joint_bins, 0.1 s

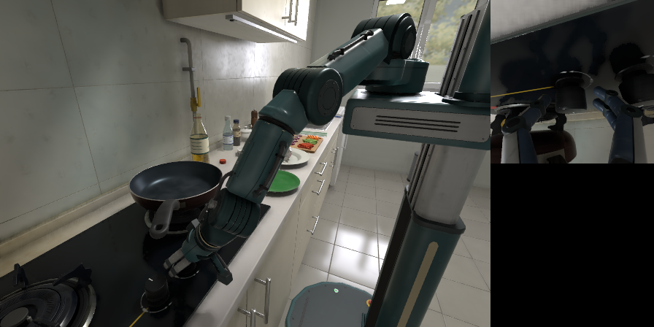R joints -69 6 104 43 -66 40 41, 416 445 26, 61 -9 -78, 19 98 3, 58, tips 0 -37 122, 10 35 123, -10 35 123. Torso joints 879. Camera 122 739 417, 41 -83 -38, -89 -45 1

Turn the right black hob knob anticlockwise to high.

128 128 127 130 126 127 130 141 128 128 128 128 128 128 128 128 128 128
